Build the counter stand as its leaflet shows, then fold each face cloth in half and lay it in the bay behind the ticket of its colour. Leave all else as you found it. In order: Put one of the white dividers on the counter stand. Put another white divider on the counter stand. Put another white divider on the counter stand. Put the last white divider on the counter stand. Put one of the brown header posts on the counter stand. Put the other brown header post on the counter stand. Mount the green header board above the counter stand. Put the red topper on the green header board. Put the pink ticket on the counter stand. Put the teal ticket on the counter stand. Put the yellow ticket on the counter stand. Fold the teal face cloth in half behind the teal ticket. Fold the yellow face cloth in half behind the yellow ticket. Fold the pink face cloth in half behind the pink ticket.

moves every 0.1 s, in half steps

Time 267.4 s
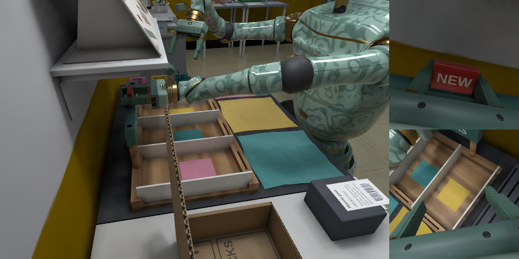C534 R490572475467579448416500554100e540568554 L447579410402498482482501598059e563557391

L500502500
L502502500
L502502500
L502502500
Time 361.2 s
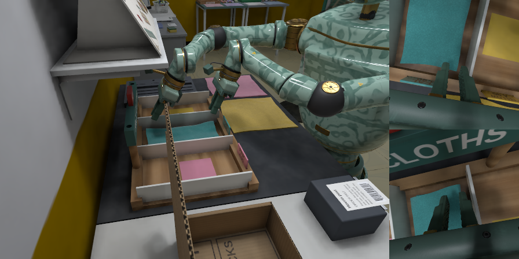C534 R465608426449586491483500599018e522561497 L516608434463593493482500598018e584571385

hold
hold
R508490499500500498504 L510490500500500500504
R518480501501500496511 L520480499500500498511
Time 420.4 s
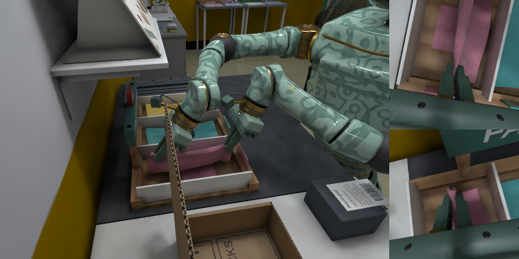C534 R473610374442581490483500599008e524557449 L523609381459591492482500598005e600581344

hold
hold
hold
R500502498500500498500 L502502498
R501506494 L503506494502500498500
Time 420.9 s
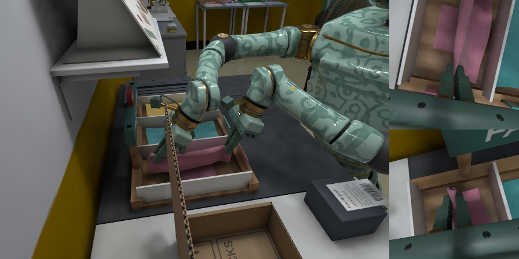C534 R473610373442581490483500598008e524557448 L523609381459591492482500598005e601581344

R504512488500498498500 L504510488
R504514486501498496500 L504514486500500498500
R504516484 L504516486500500498500
R503516482498500498500 L504518484501500496500
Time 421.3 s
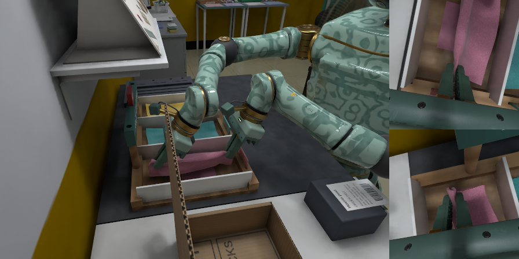C534 R474613370444582490482500598008e525559445 L524613378461592493482500598005e602583342

R503516482501500496500 L505518483
R505516483501500496500 L505518483500500498500
R505518483501500496500 L505518483500500498500
R505518483 L505518483501500496500
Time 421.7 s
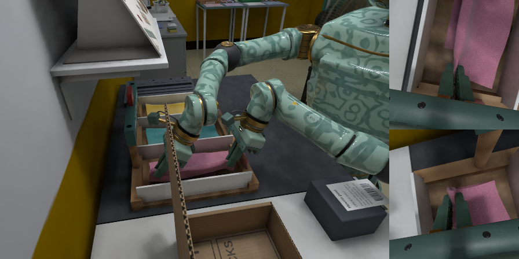C534 R475617366447584490482500598008e527562440 L525617374463593493482500598005e604585340

R504516484501500496500 L505516483
R504514486 L504514486500500498500
R504510488500500498500 L503510490
R501506494 L503508492
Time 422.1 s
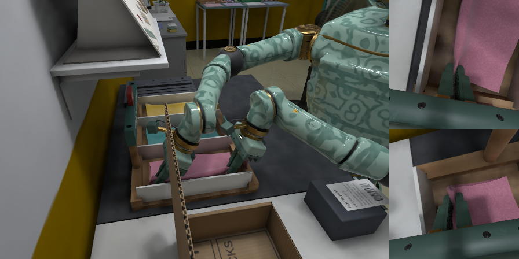C534 R475621363449586491482500598008e529564435 L525620371465593494482500598005e605586339

R503502496
R502500498
L500500500
hold
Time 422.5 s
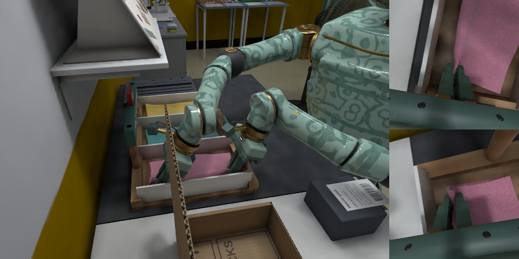C534 R475621362449586491482500598008e530564434 L525621370465593494482500598005e605587338

hold
hold
R500498502500500498513 L502498500500500500516
hold
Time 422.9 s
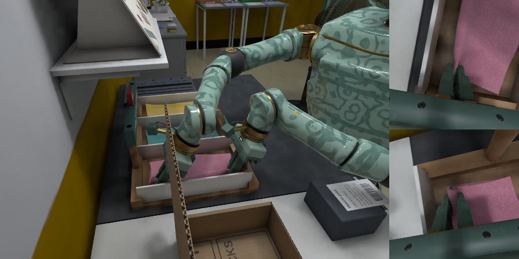C534 R475621363450586491482500598021e530564434 L525621370465593494482500598005e605587338

hold
hold
R502498500
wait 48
R502492500 L502494500
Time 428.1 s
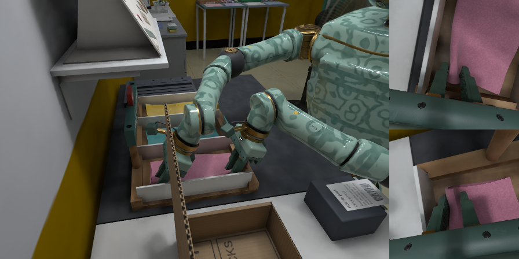C534 R475621363450586491482500598021e530564434 L525621370465593494482500598021e605587338

R502486500 L502486500
R502480500 L504480501
R504474501 L504476501
R506472499 L504472499
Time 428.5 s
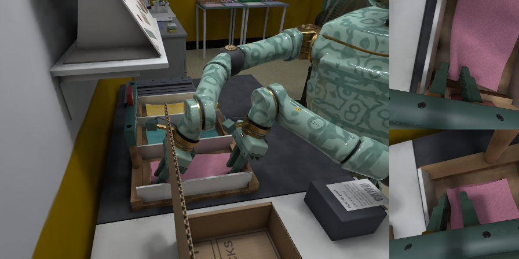C534 R476617363450586491482500598021e529562435 L526617370465593494482500598021e605585338

R506472499 L504470501
R504470501e499478506 L504470501
R504470501 L504470501
R506472501 L506474501
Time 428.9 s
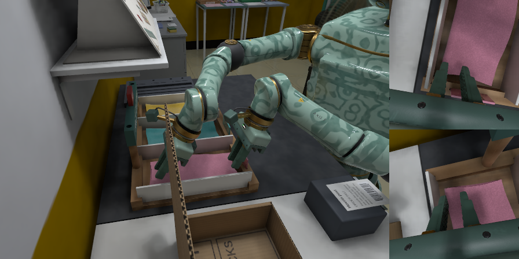C534 R476611362450586491482500598021e529558435 L527611370465593494482500598021e604582337

R506476503 L506476503
R504482503 L504480503
R502486502 L502488502
R502492500 L502494500
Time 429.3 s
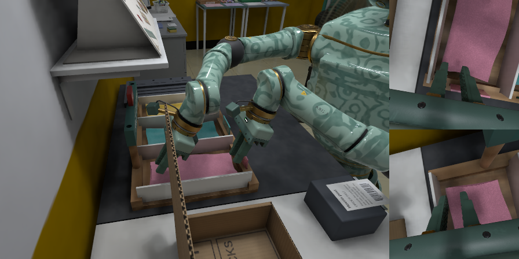C534 R477607363450586491482500598021e528556436 L527607370465593494482500598021e604579336

hold
hold
R508490503498500500503 L508492501500500498503
R516482504498500500508 L518484503500500498508
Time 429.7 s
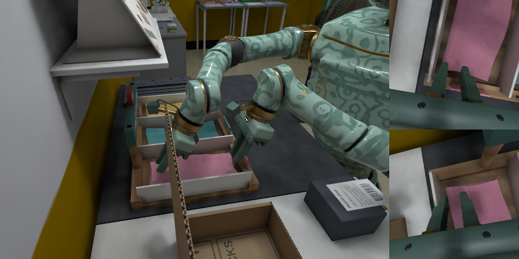C534 R478607363450586490482500598024e528556437 L528606370465594494482500598024e604579336

R525472508500500498500 L527474506
R535468509503500496510 L535468507500500498509
R540466514501500496500 L541466508
R544466517501500496514 L545466509500500498515
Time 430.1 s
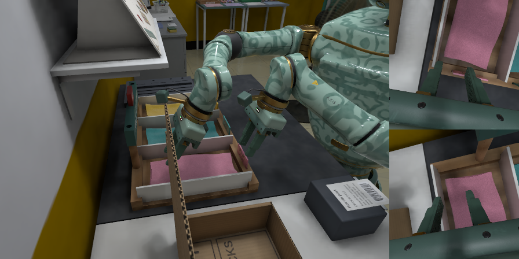C534 R485600365452587490482501598039e527552441 L535600372466594494482500598038e605575331

R548468517501500496500 L549468510
R550470518503500496515 L551470510500500498514
R550474520503500496500 L551472510
R552476520501500496513 L553474510500500498514e512472477
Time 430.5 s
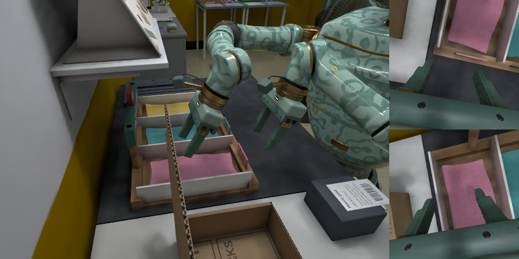C534 R495594368453588491481501598068e526546446 L546593374466594494482500598067e607568325

R551476522501500496500 L555476510e514472478
R551478522503500496513 L555476510500500498513e513466480
R551480524503502494500 L555478510
R551482524501502494511 L553482510500500498511
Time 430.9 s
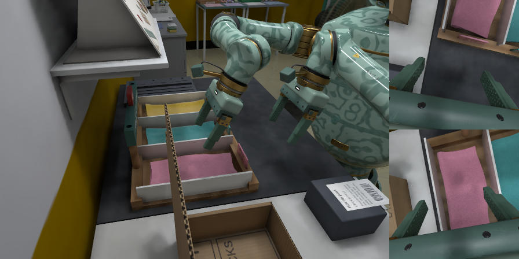C534 R506589373456589491482501598094e526541450 L558588376466594494482500598094e610561321

R549484522501500496500 L553484510
R545484521503500496505 L549484510500500500505
R536488518 L539488508
R526494512 L527494506500500498500e502490498
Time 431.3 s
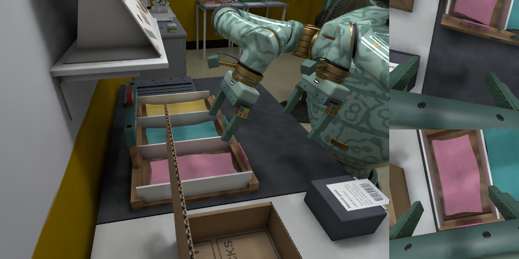C534 R516586377458590492482501598110e526536453 L568585378466594494482500598110e613554317

R513498506500500498500 L514496502
L504498501
hold
hold
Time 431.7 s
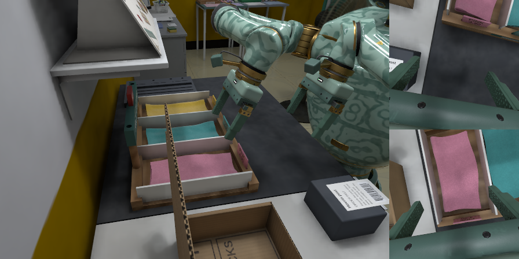C534 R517585378458591492482501598110e526536454 L570585378467594494482500598110e613554317

B497502500
B487506500
B474512500
B463518500
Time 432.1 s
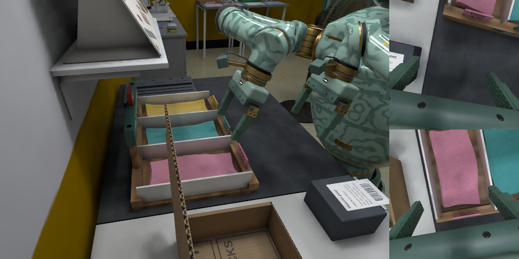C534 R523586379459591492481501598110e532536454 L575586379467594494482500598110e620554319

B455523499
R504498501 B450524501
B450524501
B455521501
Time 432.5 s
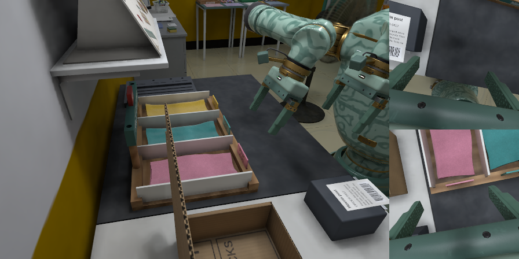C534 R548585383458591492482501598110e556535459 L599585383467594494482500598110e643554323

B463517501
B474512500
B487506500
hold
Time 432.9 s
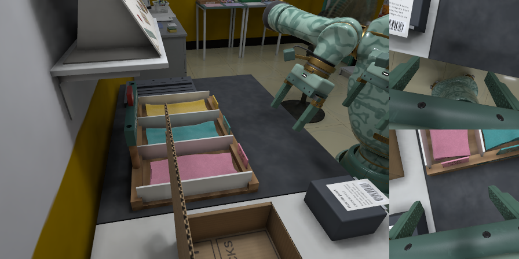C534 R561585386458590491481501598110e568535461 L613585386466594494482500598110e656554325

hold
hold
hold
hold
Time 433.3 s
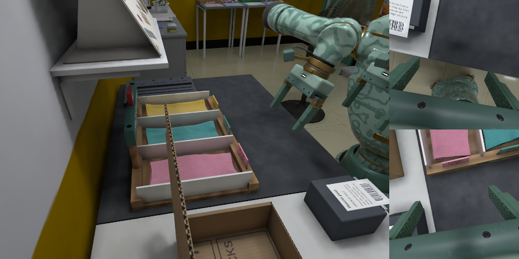C534 R560585386458591491481501598110e568535461 L612585386467594494482500598110e656554325

hold
hold
hold
hold
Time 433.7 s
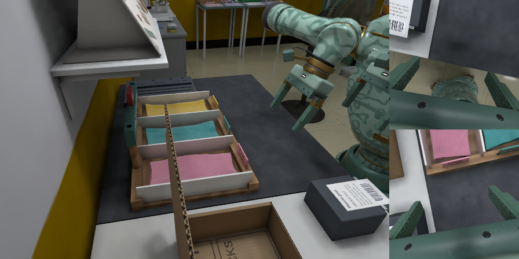C534 R560585386458591491481501598110e568535461 L612585386467594494482500598110e656554325

hold
hold
hold
hold
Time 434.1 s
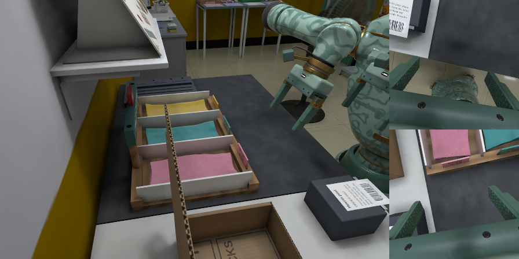C534 R560585385458591492481501598110e568535461 L612585386467594494482500598110e656554325

hold
hold
hold
hold
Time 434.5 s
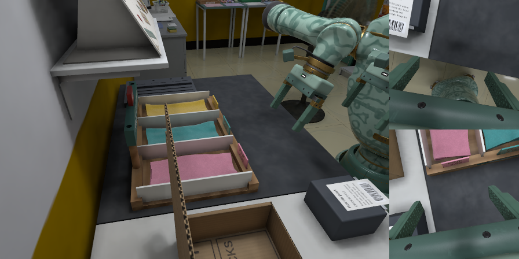C534 R560585385458591492481501598110e568535461 L612585386467594494482500598110e656554325

done
